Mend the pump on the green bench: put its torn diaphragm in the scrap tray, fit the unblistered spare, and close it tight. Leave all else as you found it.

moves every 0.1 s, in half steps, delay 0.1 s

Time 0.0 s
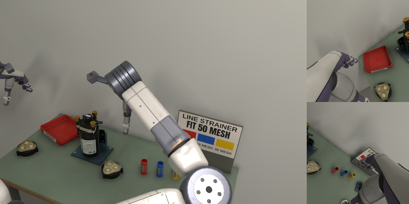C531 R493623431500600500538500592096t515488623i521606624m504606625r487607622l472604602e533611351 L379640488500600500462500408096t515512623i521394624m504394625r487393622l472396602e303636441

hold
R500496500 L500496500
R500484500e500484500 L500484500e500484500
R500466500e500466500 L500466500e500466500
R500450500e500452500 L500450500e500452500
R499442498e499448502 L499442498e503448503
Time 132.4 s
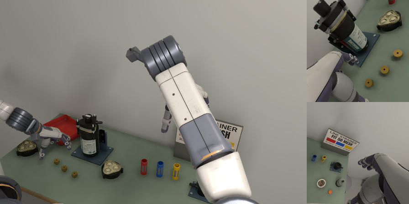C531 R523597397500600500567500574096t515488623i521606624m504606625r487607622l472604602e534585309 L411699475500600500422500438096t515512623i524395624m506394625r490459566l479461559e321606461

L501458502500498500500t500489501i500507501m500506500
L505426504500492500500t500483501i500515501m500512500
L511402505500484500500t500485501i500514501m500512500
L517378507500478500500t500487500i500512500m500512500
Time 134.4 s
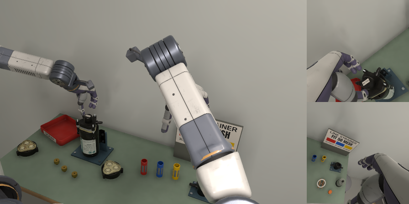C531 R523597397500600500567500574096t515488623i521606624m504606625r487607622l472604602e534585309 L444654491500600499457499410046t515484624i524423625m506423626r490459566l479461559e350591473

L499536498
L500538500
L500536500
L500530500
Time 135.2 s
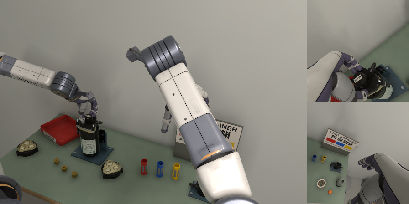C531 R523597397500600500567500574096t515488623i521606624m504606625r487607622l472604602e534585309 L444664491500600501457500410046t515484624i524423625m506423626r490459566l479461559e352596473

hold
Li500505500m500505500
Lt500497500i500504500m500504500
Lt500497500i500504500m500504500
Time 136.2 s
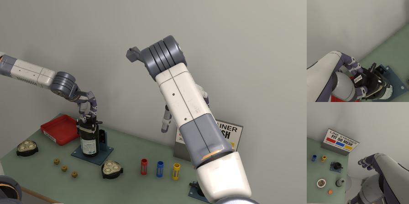C531 R523597397500600500567500574096t515488623i521606624m504606625r487607622l472604602e534585309 L444664491500600501457500410029t515476624i524432626m506432626r490459566l479461559e352595473

Lt502480494i499510497l501500497
Lt502479494i499511497m499512496r500500497
Lr500500497l501499498
Lr500500497l501499498
Lr500500497l500500498
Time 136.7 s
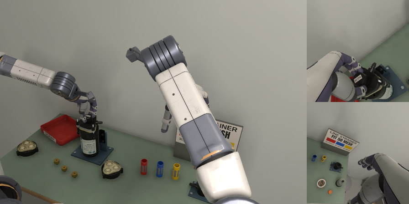C531 R523597397500600500567500574096t515488623i521606624m504606625r487607622l472604602e534585309 L444664491500600501457500410026t515475624i524433625m506433625r490459561l479460556e351595473

Ll500500498
Lr500499497l500500498
L502494499
L502484499e497486500
L502468499r499499499l500499499
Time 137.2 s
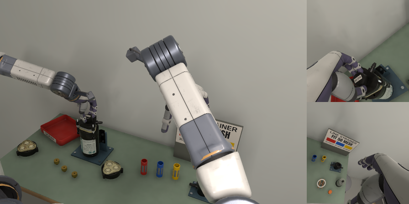C531 R523597397500600500567500574096t515488623i521606624m504606625r487607622l472604602e534585309 L444664491500600500457500410026t515475624i524433625m506433625r490459557l479460552e352595473

L500454500
L500448500
L500448500
L500460500
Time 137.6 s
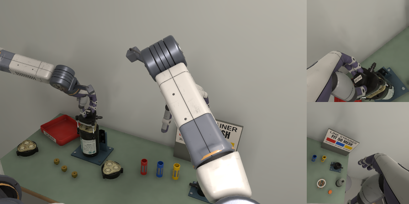C531 R523597397500600500567500574096t515488623i521606624m504606625r487607622l472604602e534585309 L444656491500600501457501410026t515475624i524433625m506433625r490458556l478459551e351592473

hold
hold
hold
L508484501500498500500
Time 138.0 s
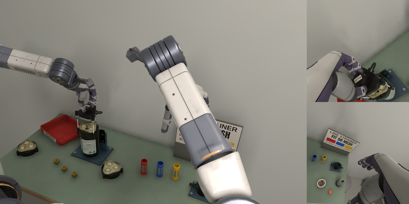C531 R523597397500600500567500574096t515488623i521606624m504606625r487607622l472604602e534585309 L444651491500600500457500410026t515475624i524433625m505434625r490458556l478459551e350590473

L522472504
L559474510500496500500e559482507
L593490517498492501500e597486509
L622504523500490500500e631488504
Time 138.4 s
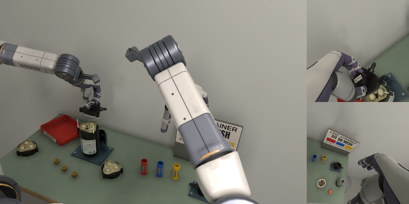C531 R523596397500600500567500574096t515488623i521606624m504606625r487607622l472604602e534585309 L451647492500600500459500409026t515475624i524433625m505434625r490458556l478459551e355589473

L634514525500488500500
L631536524500488500500
L620558520500488500500
L598588516503488500500
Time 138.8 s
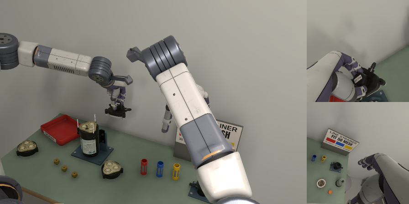C531 R523597397500600500567500574096t515488623i521606624m504606625r487607622l472604602e534585309 L476652497499600499466499406026t516475624i524433625m505434625r490458556l478459551e382589473

L577608514502488499500e599560470
L553626511502490499500
L539632509502490499500
L526632506502490499500
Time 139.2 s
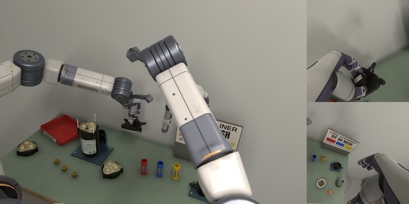C531 R523597397500600500567500574096t515488623i521606624m504606625r487607622l472604602e534585309 L491673500499600499473499404026t516475624i524433625m505434625r490458556l478459551e402600467

L523624505502490499500e554578459
L515606504e542564462
L507588503503496500500e533554467
L498562501
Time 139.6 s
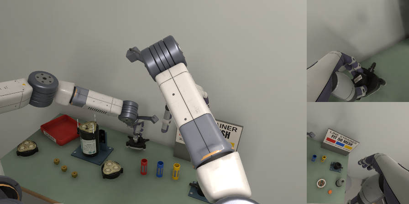C531 R523597397500600500567500574096t515488623i521606624m504606625r487607622l472604602e534585309 L495696500499600499478499402026t516475624i524433625m505434625r490458556l478459551e413616459

L497542500t501484496i498508498m501508497r500499499l500499500
L498518501t500495499i499503499m500503499r500499500l500499500
L500506500t500501500i500499500m500499500r500501500l500501500
Lt500503500i501497500m499497500r500501500l500501500
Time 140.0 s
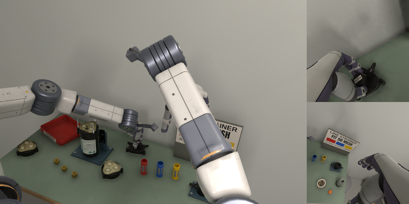C531 R523596397500600500567500574096t515488623i521606624m504606625r487607622l472604602e534585309 L495703501499600500479500402028t515476624i524433625m506433625r490457556l478458551e416622456

Lt500504500i501495500m500495500
Lt500508500i500491500m500489500r500500503l500500502
Lt500506500m501492500r500501504l501501505
Lt500503500r500501507
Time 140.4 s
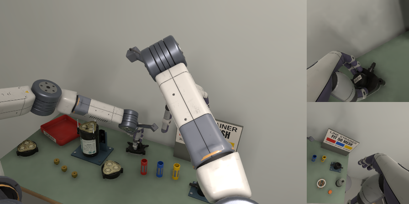C531 R523597397500600500567500574096t515488623i521606624m504606625r487607622l472604602e534585309 L495703501499600500479500402039t515481624i525427625m506427625r490459557l478459552e416622456

Ll500500502
Lr500500504l500500502
hold
Lr500500502
Ll501500502
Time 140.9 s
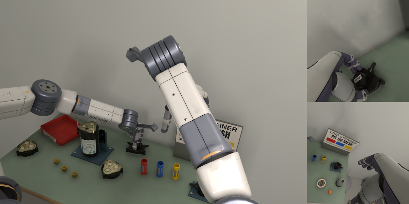C531 R523597397500600500567500574096t515488623i521606624m504606625r487607622l472604602e534585309 L495703501499600500479500402046t515484624i524423625m506422625r490460565l478460557e416622456

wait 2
L500482500l500501501
L500460500
L497428500
L492410496499502498500t500506500i499494500m500494500e470438534
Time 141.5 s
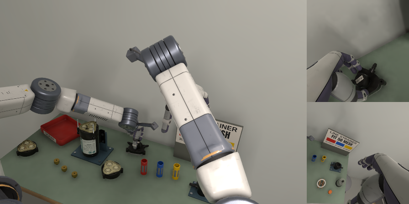C531 R523597397500600500567500574096t515488623i521606624m504606625r487607622l472604602e534585309 L495700501499600501479500402046t515484624i524423625m506422625r490460566l478461560e415620457

L478396486499512498500t500518500i499482500m500482500
L460394475500524500500t500525499i500475500m500475500
L438398461498538501500
Re500500500 L422404453498546501500t500510499i500492499e375428548
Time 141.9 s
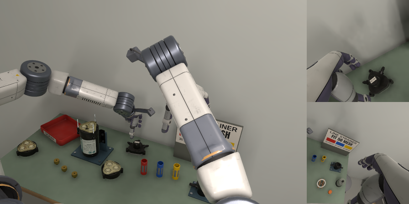C531 R523597397500600500567500574096t515488623i521606624m504606625r487607622l472604602e534585309 L491681498499600501472501404081t515501625i524404626m507405626r490460566l478461560e405606466

L406412452497552500500e363434539
L398424458497552500500
L386438471498554501500
L379456486498552501500
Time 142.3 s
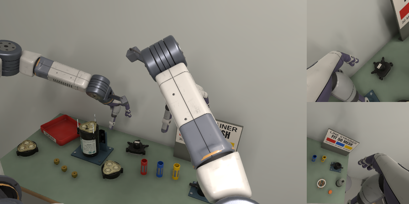C531 R523597397500600500567500574096t515488623i521606624m504606625r487607622l472604602e534585309 L474663489500600501442500418096t515511624i524396625m507396625r490460566l478461560e379594474

L382478504497548500500
L391498517497544500500
L418510522500534500500e407504481
L447512519500524500500
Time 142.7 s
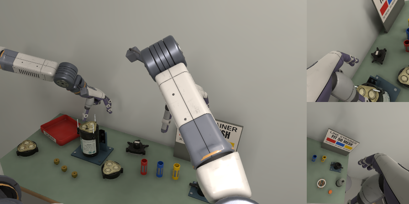C531 R523597397500600500567500574096t515488623i521606624m504606625r487607622l472604602e534585309 L451658489500600500419500441096t515511624i524396625m507396625r490460566l478461560e350593473

L475506510
L492504506
hold
hold
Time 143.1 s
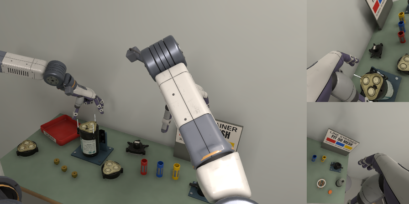C531 R523597397500600500567500574096t515488623i521606624m504606625r487607622l472604602e534585309 L444659491500600500413500450096t515511624i524396625m506396625r490460566l478461560e342593471

hold
L500514500
L502530499
L503544500
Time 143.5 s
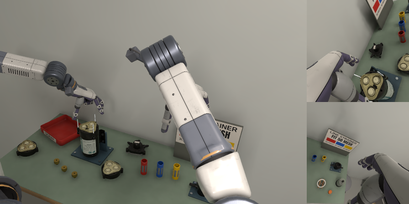C531 R523597397500600500567500574096t515488623i521606624m504606625r487607622l472604602e534585309 L444661491500600500413500450096t515511624i524396625m506396625r490460566l478461560e342593471

L503548500
L501552502500502500500
L500550500
L500544500
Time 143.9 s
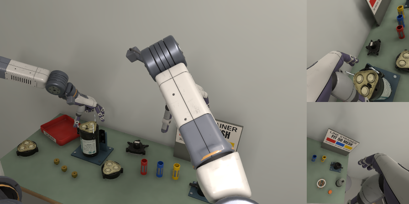C531 R523597397500600500567500574096t515488623i521606624m504606625r487607622l472604602e534585309 L444671491500600500413500451096t515511624i524396625m506396625r490460566l478461560e344597471

L499538498
L500522500
hold
L500500500
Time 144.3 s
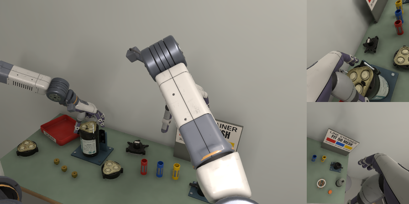C531 R523597397500600500567500574096t515488623i521606624m504606625r487607622l472604602e534585309 L444677491500600500413500451096t515511624i524396625m506396625r490460566l478461560e345600472

Lt500493501i500505501m500505500
hold
Lt500494500i500504500m500505500
Lt500496500i500503500m500505500
Lt500496500i500503500m500505500
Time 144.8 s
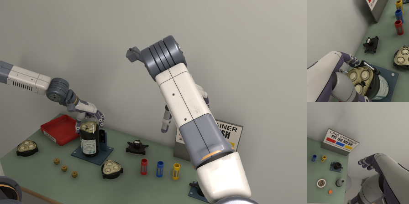C531 R523597397500600500567500574096t515488623i521606624m504606625r487607622l472604602e534585309 L444677491500600500413500451087t515503625i524401626m506401625r490460566l478461560e345600472

Lt500495500i500504500m500505500
Lt500495500m500505500
Lt500501500i500503500m500505500
Li500503500m500501500
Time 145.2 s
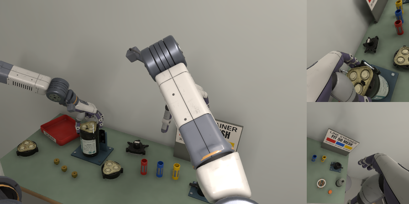C531 R523597397500600500567500574096t515488623i521606624m504606625r487607622l472604602e534585309 L444677491500600500413500451078t515500624i523407626m506408625r490460566l478461560e345600472

Li500503500
Li500503500m500499500
Li500503500
Lt500496501i500500499m500502500
Lt500487501i500504500m500507499r500500498l501499498
Lt500478500i500508500m500510499r500500497
Lt500477500i499510501m500511499r500500497l501500497
Lt501478499i499512500m500512499r500500497l500500497
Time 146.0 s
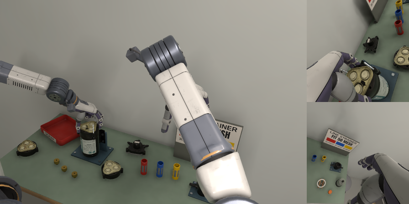C531 R523597397500600500567500574096t515488623i521606624m504606625r487607622l472604602e534585309 L444677491500600500413500451074t515498625i524410625m506409625r490460564l479460558e345600472

Lr500500497
Li499512500r500500497l500500498
Lt501477500r500500497l501499498
hold
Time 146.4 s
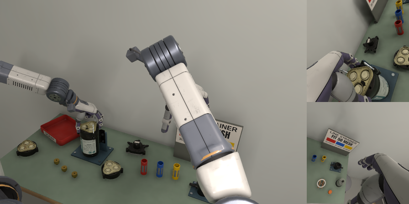C531 R523597397500600500567500574096t515488623i521606624m504606625r487607622l472604602e534585309 L444677491500600500413500451074t515499624i524410625m506410625r490460560l479460555e345600472

Lr500499497l500499498
L500494500
L500484500
L500468500i499511500r500499499l500499499e496480498
L500452500
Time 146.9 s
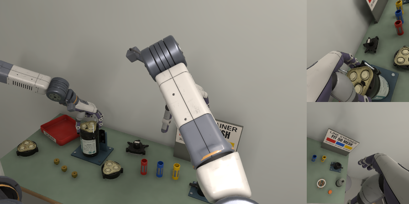C531 R523597397500600500567500574096t515488623i521606624m504606625r487607622l472604602e534585309 L444676491500600500413500451074t515499625i524410625m506410625r490459557l479459552e345600472

L500440500
L500432500r499499499l500500499
L500434500
L500442500
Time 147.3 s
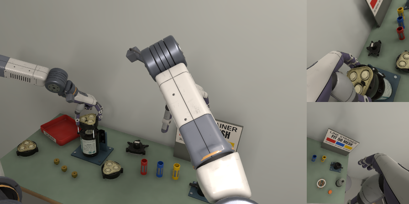C531 R523597397500600500567500574096t515488623i521606624m504606625r487607622l472604602e534585309 L444665491500600500413500451074t515499625i524410625m506410625r490458556l478458551e343595471

L500460500
L500480500
hold
hold
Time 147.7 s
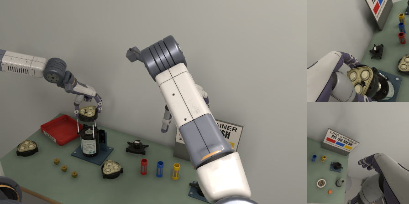C531 R523597397500600500567500574096t515488623i521606624m504606625r487607622l472604602e534585309 L444657491500600500413500451074t515499625i524410625m506410625r490458556l478458551e342593470

hold
L492488503500502500500
L479478508500504500500
L448478523500512500500
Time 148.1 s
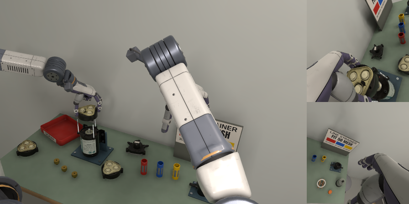C531 R523597397500600500567500574096t515488623i521606624m504606625r487607622l472604602e534585309 L443655492500600500413500452074t515499625i524410625m506410625r490458556l478458551e341593470

L417488535500522500500
L392496548500528500500e417514464
L382506555500532500500e423516462
L386524565500532500500e443518469
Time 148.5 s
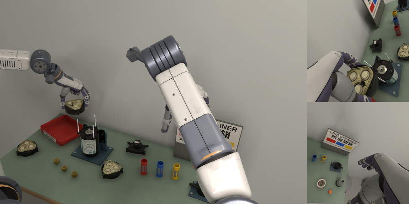C531 R523596397500600500567500574096t515488623i521606624m504606625r487607622l472604602e534585309 L427653499500600500406500465074t515499625i524410625m506410625r490458556l478458551e329594466

L398546571500534500500
L422570573500534500500
L445592574500534500500
L468608572502534499500
